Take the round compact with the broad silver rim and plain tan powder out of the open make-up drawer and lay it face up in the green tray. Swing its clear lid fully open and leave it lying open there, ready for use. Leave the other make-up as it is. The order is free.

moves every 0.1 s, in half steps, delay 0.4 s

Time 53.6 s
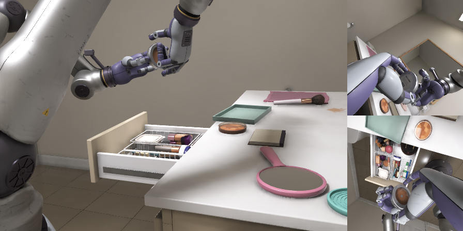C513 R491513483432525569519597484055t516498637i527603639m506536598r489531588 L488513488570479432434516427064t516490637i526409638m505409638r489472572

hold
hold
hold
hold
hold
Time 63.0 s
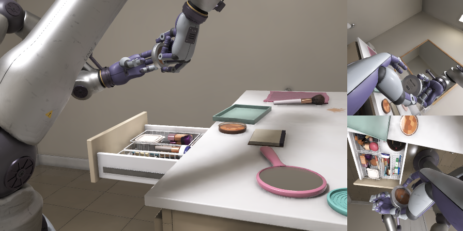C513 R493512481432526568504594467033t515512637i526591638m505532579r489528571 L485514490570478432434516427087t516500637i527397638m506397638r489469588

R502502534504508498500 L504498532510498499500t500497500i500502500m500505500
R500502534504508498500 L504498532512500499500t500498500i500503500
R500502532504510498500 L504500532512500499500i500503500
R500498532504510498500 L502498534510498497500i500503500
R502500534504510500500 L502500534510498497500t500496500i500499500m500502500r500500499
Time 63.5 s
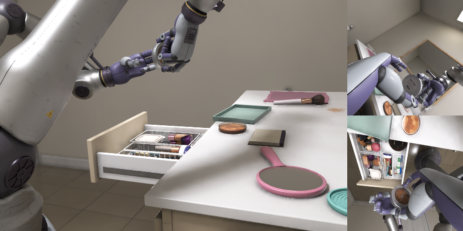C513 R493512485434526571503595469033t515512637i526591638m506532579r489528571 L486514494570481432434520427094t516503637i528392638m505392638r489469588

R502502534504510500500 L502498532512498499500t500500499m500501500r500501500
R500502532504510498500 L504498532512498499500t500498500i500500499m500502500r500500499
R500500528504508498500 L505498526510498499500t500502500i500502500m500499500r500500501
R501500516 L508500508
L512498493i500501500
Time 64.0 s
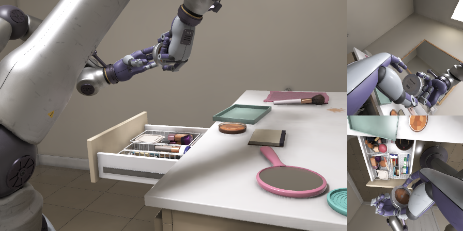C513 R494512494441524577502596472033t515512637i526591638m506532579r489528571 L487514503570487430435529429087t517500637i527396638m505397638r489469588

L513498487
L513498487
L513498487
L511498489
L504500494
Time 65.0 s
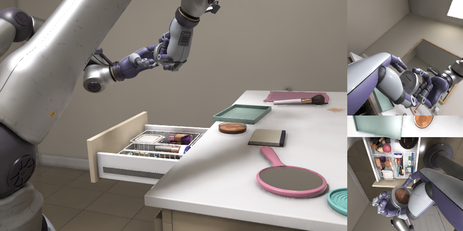C513 R494513500445522581501597474033t515512637i526591638m505532579r489528571 L491513504571491430436534431088t516500637i527397638m505397638r489469589

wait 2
Lt500496500i500504500m500504500
Li500505500m500505500
Lt500496500m500505500
Lt500496500i500505500m500505500
Lt500496500i500505500m500505500
Lt500496500i500505500m500505500
Lt500496500i500505500m500505500
Lt500496500i500505500m500505500
Lt500496500i500505500m500505500
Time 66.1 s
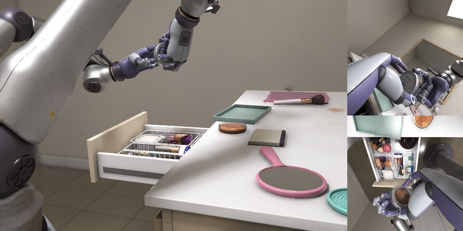C513 R494513500445522581501597474033t515512637i526591638m505532579r489528571 L491513504571491430436534431076t517495637i527403638m506403638r489469589

Lt500499500i500501500m500501500
Lt500493500i500503500m500503499r500500497
Lt501487500i500506500m500506499r500502495
Lt501484499i499508499m500508498
Lm500508498r500501495
Lt500484498i499509499m500510498r500501495
Lr500501495
Lt500484499r500501495
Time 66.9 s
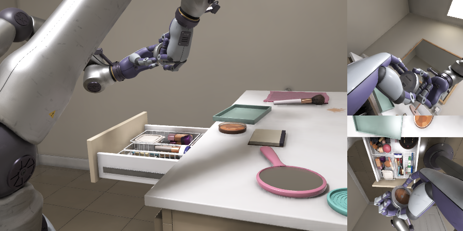C513 R494513500445522581501597474033t515512637i526591638m506532579r489528571 L491513504571491430436534431066t517490637i526408638m505408638r489470586

R500500500t504525497i497474496 Lr500501495
Rt501504500i500496500 Lr500501495
Rt500499500i500501500 Lr500501495
Rt500499500i500501500
Rt500498500i500501500 Lr500499497
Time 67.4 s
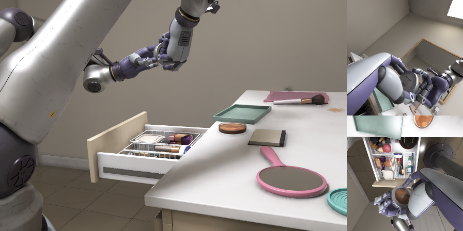C513 R494513500445522581501597474033t515512637i526591638m506532579r489528571 L491513504571491430436534431064t517489637i526409638m506409638r489472579

Ri500502500
Rt501492500i501507500m500501506r500500505
Rt501489500i501513500m500502512r500501510
Rt502491500i501509500m500502513r500501512
Rt501496500i500502500m500503512r500502510
Rt501500500m500502508r500502508
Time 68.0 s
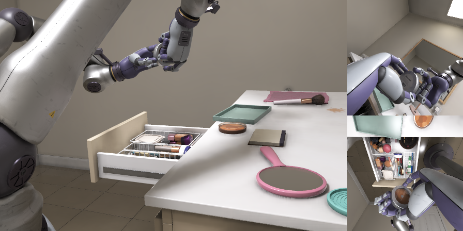C513 R494513500445522581501597474038t515508637i526594638m506532579r489528571 L491513504571491430436534431064t516490637i526409638m505409638r489472571

Rm500502506
hold
hold
R512502493506490500500r500500501
R525504485512478501500
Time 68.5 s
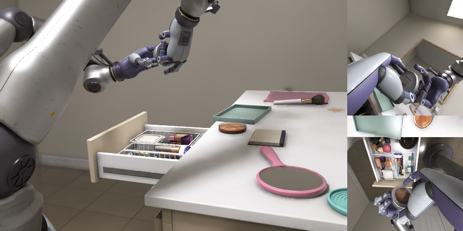C513 R494513500445522581501597474054t516499637i527603638m506535595r489530585 L491513504571491430436534431064t516490637i526409638m505409638r489472571

R529504484514472503500
R525504485514474503500
R517504491508484502500
hold
R500500500
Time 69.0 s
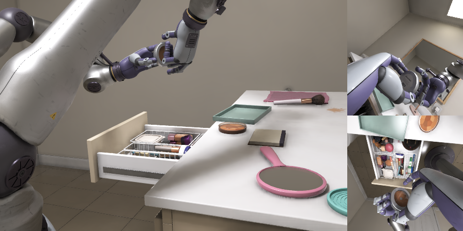C513 R497513498437517576503598480054t517499637i527603638m505536598r489530588 L491513504571491430436534431064t516490637i526409638m506409638r489472571

hold
R500500500
Rt500499500i500502500m500503505
Rt500495500i501506500m500514517
Rt500491500i501509500m500539535
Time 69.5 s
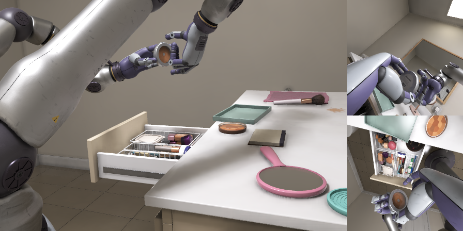C513 R499513496430513570503599484054t517499637i527603638m505536598r489530588 L491513504571491430436534431064t516490637i526409638m505409638r489472571

Rt500490499m500569534
Ri501506499m500562522
Rm500540505
Rm500517499
hold
Rt500502501i500498501m500497500 Lt502484499m500509499r500500499
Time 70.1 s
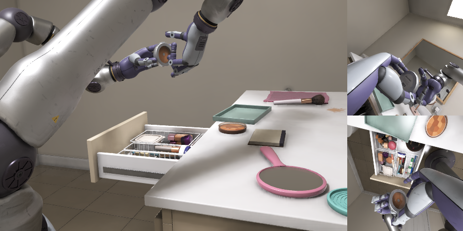C513 R499513496430513570503599484085t517490636i528611638m505573633r489530588 L491513504571491430436534431064t516490637i526409638m505409638r489472571

R496500506502500498500t500508501i499492501m500494500
R491500510502500496500t500509501i499492501m500499500
R489500509t500510502i500496501m500496500r500500498
R491500512502500498500t500498500i500501499m500498500r500501500
R491502512502498496500t500498500i500498499m500495500
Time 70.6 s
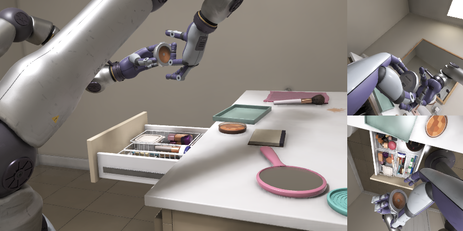C513 R499513496430513570503599484106t517488636i528614638m505614638r489530588 L491513504571491430436534431064t516490637i526409638m506409638r489472571

R491502510i500498499m500496500r500500501
R491500510502500498500i500497500
R491500510502500496500
R494500506t500501499
R498500502t500503500
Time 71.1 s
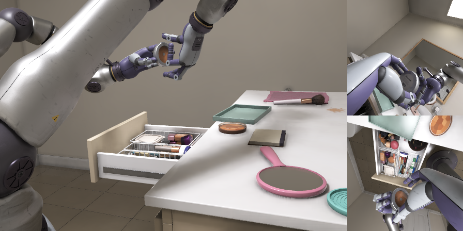C513 R497513499429514570506599486097t517494637i528607638m505608638r489531588 L491513504571491430436534431064t517490637i526409638m506409638r489472570

Rm500499500
Rt500514502i499492501m500492500r500499497
Rt500501500i500500499m500499500r500501500
Rt500506500i500497500m500497500r500500499
Rt500495499i500504500m500504500r500500502 Lt500483499
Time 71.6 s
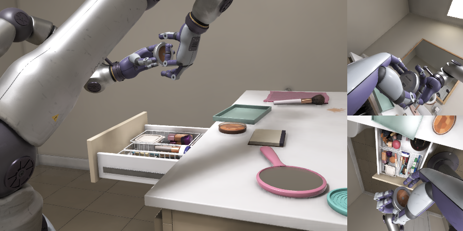C513 R495514501430515569508599488092t517496637i527604638m506605638r489531588 L491513504571491430436534431064t517490637i526409638m505409638r489472570

Rt500496499i500503500r500500501
hold
hold
R500498500t500502500i500498500m500497500 Lt501480498i499510500m500510498
R500496502502500502500t500505500i500496500m500495500 Lt501474496i499513499m500513497
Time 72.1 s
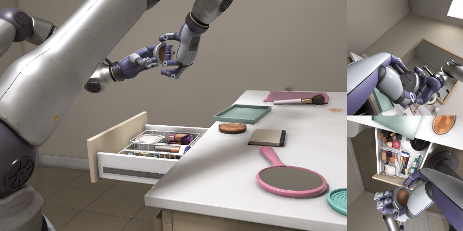C513 R495514501430515569508599487082t517503638i527602638m505602638r489531587 L491513504571491430436534431064t517490637i526409638m506409638r489472570

Ri500496500 Lt501473496m500514497
R500500500t500504500i500496500m500495500 Lt501472496i499515499m500515497
Rt500504500i500496500m500495500
Rt500504500i500496500m500495500
Rt500504500i500496500m500495500 Lt502472496i499515498
